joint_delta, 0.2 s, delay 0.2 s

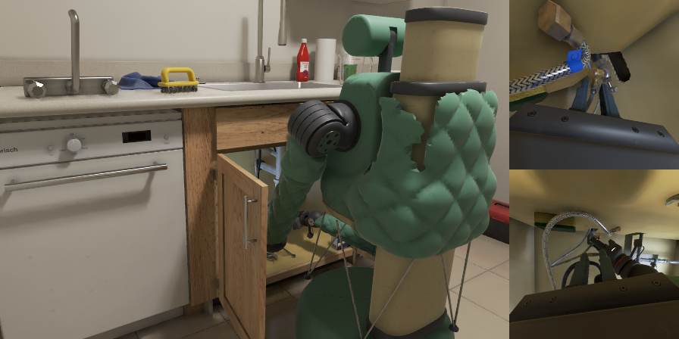R joints -7 5 -10 101 -3 -25 -10, 723 -169 93, 92 12 -38, -24 93 -27, 20. L joints 27 -3 -30 59 37 -24 -69, 924 -138 57, 68 -56 -47, 72 41 56, 21. Torso joints 283. Base. Camera -734 950 906, 82 -51 -28, -52 -85 1

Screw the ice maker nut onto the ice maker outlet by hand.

R500499500500499499500500 L474467548504390541555486 B500500500
